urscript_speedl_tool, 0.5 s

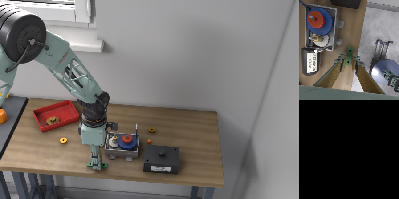R -154 1207 1000, 0 100 0, -5 0 -100, 19. Camera 1237, 3 65 76, 100 -5 0

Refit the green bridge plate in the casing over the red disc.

speedl(in_tool([0.033, -0.042, -0.191, 0.00, 0.00, 0.00]), a=5)
rq_move(255)
